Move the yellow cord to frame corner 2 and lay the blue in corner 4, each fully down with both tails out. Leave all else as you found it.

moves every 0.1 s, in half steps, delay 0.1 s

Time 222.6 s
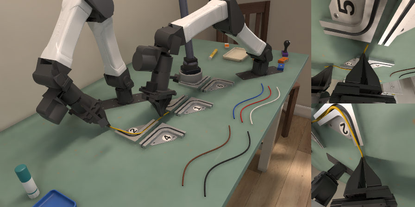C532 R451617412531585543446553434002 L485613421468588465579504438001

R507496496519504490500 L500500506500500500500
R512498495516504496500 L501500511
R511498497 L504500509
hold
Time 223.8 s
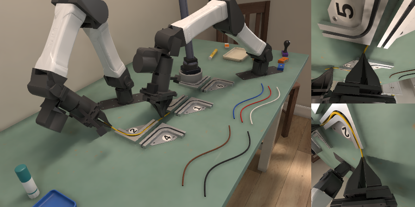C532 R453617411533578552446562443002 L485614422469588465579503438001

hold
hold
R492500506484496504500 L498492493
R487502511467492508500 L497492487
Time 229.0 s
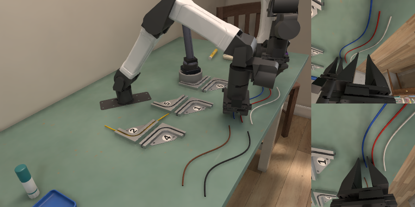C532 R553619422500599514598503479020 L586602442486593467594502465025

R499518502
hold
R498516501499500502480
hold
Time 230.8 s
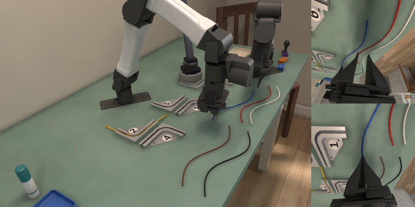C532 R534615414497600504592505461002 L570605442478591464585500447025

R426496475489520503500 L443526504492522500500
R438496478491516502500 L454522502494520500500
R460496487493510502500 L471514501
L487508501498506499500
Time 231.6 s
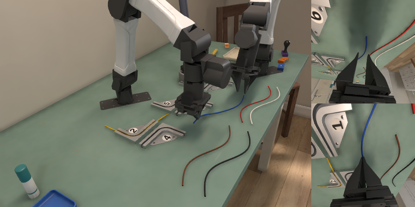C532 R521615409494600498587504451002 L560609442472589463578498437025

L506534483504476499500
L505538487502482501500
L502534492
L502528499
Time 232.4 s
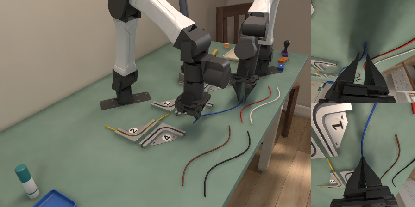C532 R521615409494600498587504451002 L561617439477589461585499447021

L502514499
hold
hold
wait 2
R493494496 L498492501500500500500
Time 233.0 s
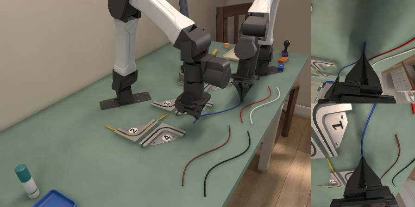C532 R521615409494600498587504451002 L561617439477589461585499447002

R489490495500500500500 L489472501
R481488493 L480454497502502501500
R473486491502500499500 L467444493
R459480481502502499500 L445444488
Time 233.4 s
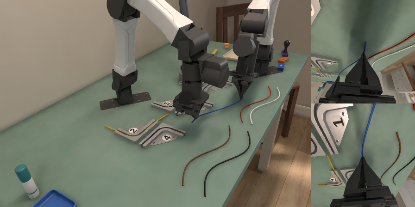C532 R519613408494600498587504451002 L559613439477590463584499446002

R445476473503504497500 L427456487499502502500
R427474464 L408468486500504500500
R413474454503504497500 L394476485502504501500
R403476446501504496500 L378482485502506501500
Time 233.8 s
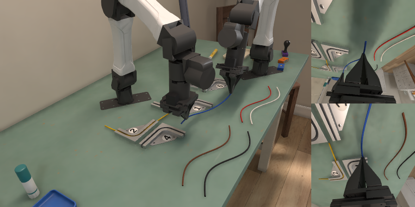C532 R509610403496600500586504449002 L546606436475589462583500445002

R394482437501506496500 L366488484502506501500
R393496433501506496500 L362492483500506500500
R396508432499504496500 L364498483500506500500
R401520437501504496500 L372504483
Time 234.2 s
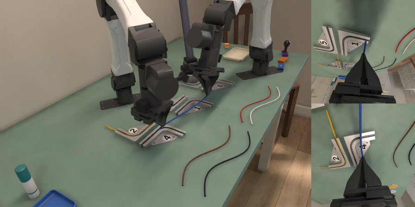C532 R492608392498600500584502446002 L523603433472589463581501442002

R407528443501504496500 L382510484502504499500
R421530455 L402516487502504499500
R437528465499504498500 L426518491
R461518475 L459516498501502496500
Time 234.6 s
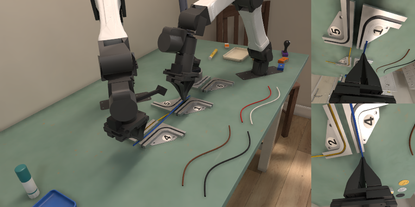C532 R477612383499600501583501444002 L503604429470588464580502439002

hold
hold
hold
R497516495495500503500 L501516504
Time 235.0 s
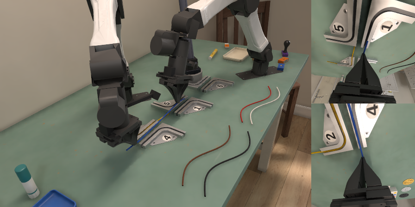C532 R474614382500600501582501443002 L499605428470588463579501439002

R497530497492500508500 L499528502503500497500
R499538498492500508500 L500530500505500495500
R506530493 L502528501510500492500
R512514487495500503500 L502522501516502488500
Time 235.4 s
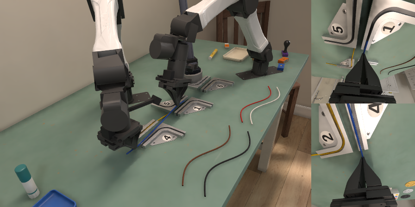C532 R474618382497600499582502443002 L499608428471589464579501439002

R514504485 L503514497518502486500
R504500493500500500500 L506512491519504484500
R494496500501500498500 L512514487517508484500
R490496506 L518518478507518479500
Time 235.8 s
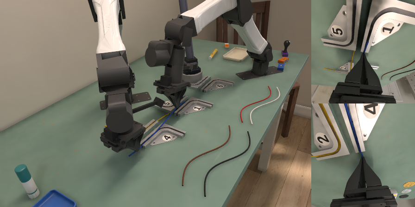C532 R475619381496600498582502443002 L499610427477594474578502438002

R492494506501500498500 L526518472494532474500
R494496507501500498500 L529514466484552465500
L531508459478566459500
L527504453476576457500
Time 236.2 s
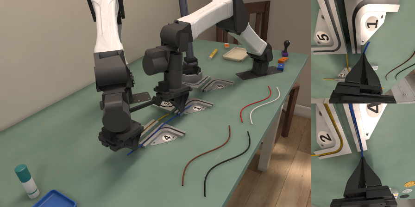C532 R474618382497600499582502443002 L503612422487596474562487423002

L520502454478580457500
L515498450479582461500
L512494447480584464500
L510496447482580466500
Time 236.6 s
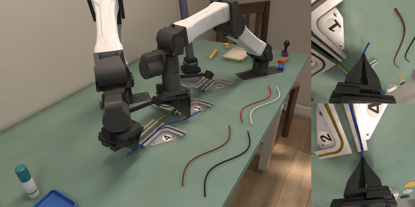C532 R474618382497600499582502443002 L507612413496594465515466407002

L506494454485572471500
L502490468488548482500
hold
L501490490496508499500
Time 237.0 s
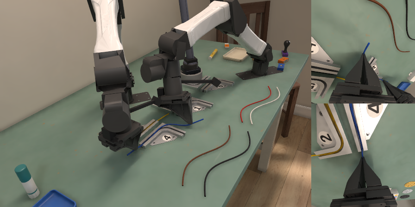C532 R474618382497600499582502443002 L508612407497591459474460412002

hold
hold
L507482489499498504500
R499498502 L509476482
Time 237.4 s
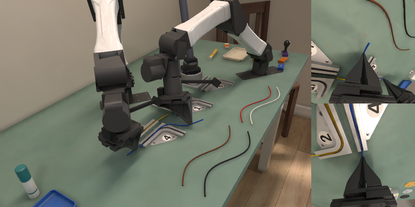C532 R474618382497600499582502443002 L508612406496591459472460413002

R498496499 L508478471499506502500
R499496498500500500500 L499482463496518499500
L492490461493534494500
R499498498500502500500 L485494463492544490500
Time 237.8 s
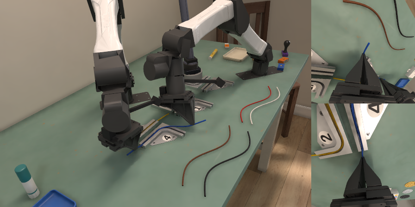C532 R473618382497600499583502444002 L509609401494591458467459415002

L488498474494534490500
hold
hold
hold
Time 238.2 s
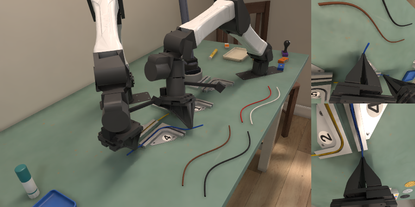C532 R473618382497600499582502443002 L507609397491590457451458424001

R501500498501502502500 L499504489500500500500
R499500498503502503500 L497506481498498499500
L492508475
R500500500 L492510475
R502498501500500500500 L496514482503510505500
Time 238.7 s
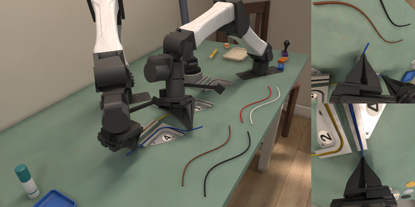C532 R473618382496600500582503443002 L507609395491589456452457424001

R500498500498498499500 L503514488505520512500
R500500500496498499500 L507518496509530521500
R501500502497498497500 L512512501511536528500
R506500508 L514502502509530527500
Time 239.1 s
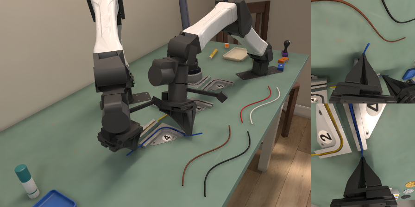C532 R473618382496600499582502443002 L506612393482590459447456427001

R508500510497498497500 L514496502504520524500
R504500509492498490500 L512496501504508516500
R500500508486496482500 L508498500509500506500
R499500502482494475500 L496500501511498497500
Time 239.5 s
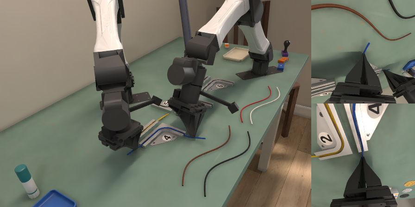C532 R474619383499600497583499444002 L509613393464587467444452433001

R495502495478494472500 L487500503513498489500
R496500493483496477500 L490502499511498488500
hold
hold
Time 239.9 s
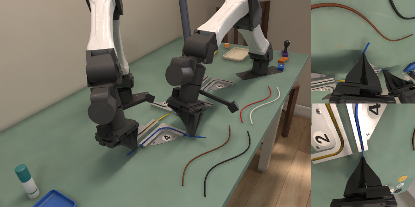C532 R474619382514598486583480447002 L508612393467590472443458429001

R499500502
hold
R499498502 L495506503
R501498502 L493508502
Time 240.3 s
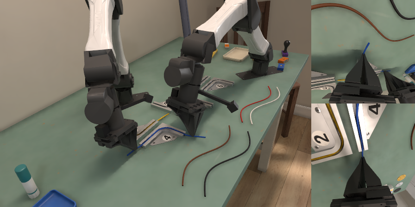C532 R474619382516598485582479448002 L508612393469591474443460429001

R503498503 L493508504
R503500503 L495506505500500500500
R504500501
hold
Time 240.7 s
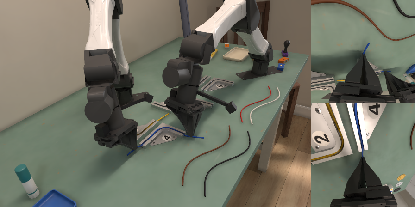C532 R474619382516598484582478448002 L506613393468591474443460429001

hold
R501498502497500503500 L502504501499500498500
R501498502494500507500 L506502500497500495500
R503498505490500508500 L509500496496500493500
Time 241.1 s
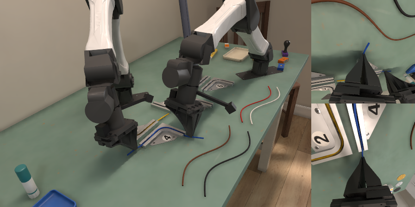C532 R474619382515598484583479448002 L506613393469591473443460429001

R504498507489500510500 L509498496494500490500
R506498510490500508500 L510498494
R506498510492500506500 L508498494495498495500
R501500504 L501500498
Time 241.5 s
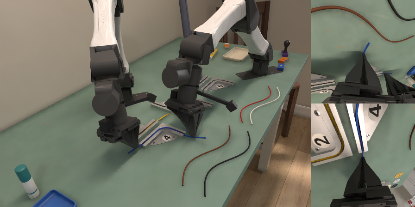C532 R475618383510597478584480449002 L509613393473592471441460430001

R496500499 L495500503
R494500498 L492500506
R495500497 L490500508
R493500494 L490502508
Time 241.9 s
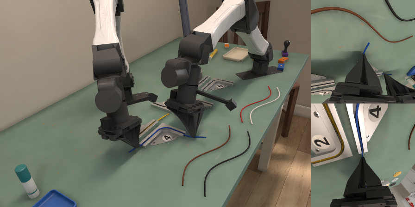C532 R475618383510597476584479450002 L508613393474592470441460430001

R493500494500500500500 L490502508
hold
R497500497 L493502502
hold
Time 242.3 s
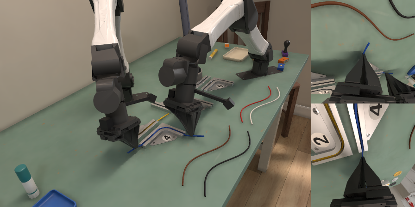C532 R474618382510597476584479450002 L507613394474592470441460430001

hold
R503500503
R507502506
R507502506
hold
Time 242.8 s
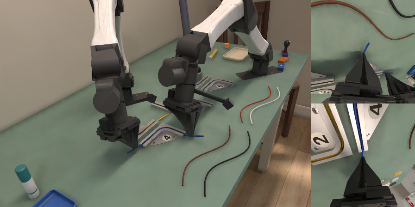C532 R474618382509597476584479450002 L507612394474592469441460430001

R503500505
hold
hold
R498500501497500495500
R494498498492500490500 L496504501
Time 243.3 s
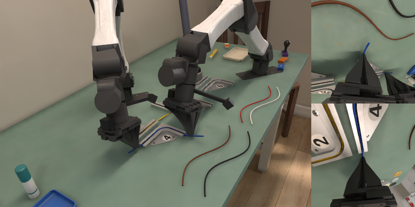C532 R475619383510597476584479450002 L507612394474592469441460430001

R495500497491500487500 L493504502
R493500494489500485500 L491504504502500501500
R494500492489500485500 L490504506
R496498493491500487500 L492502506
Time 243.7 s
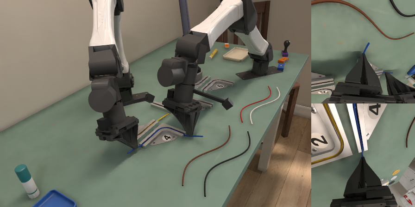C532 R474619382516595472582472451002 L506613394474592470441460430001

R499498498497500497500 L498502501
R503500503505500505500 L505502495500500500500
R503500505509500513500 L506502493
R505500505512500518500 L506504493
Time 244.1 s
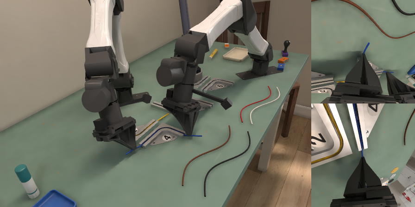C532 R474619381519593470581468451002 L506612394474592470442460429001

R505500505514498518500 L510502492
R504500507514498518500 L512502493
R502500507511500513500 L510502494
hold
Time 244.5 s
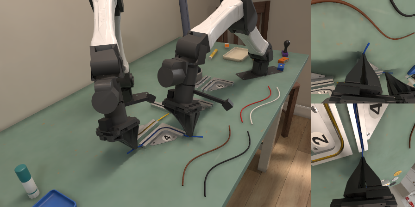C532 R474619382509597477584480450002 L507613393474592470441460430001

R501500502
L501496498
R502500501502500501513 L501496498499500502513
hold
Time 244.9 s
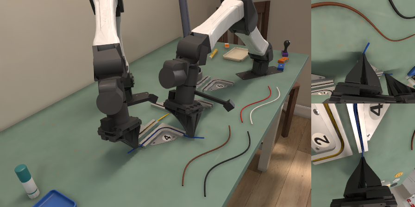C532 R474619383506597478584483449002 L508613393474592470441460429001

hold
hold
R498498499501498498510 L501492498499502502500
R495482488491488485500 L499476502497510512500
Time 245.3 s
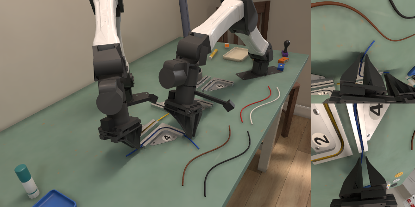C532 R474618383506597479584483449015 L507613393474592470441460429014

R490464477483478471500 L498458506495516519511
R482446473485476463500 L501440511498512522500
R479436478495480464500 L507428512505502520500
R479432484513486472500 L525426515517484515500
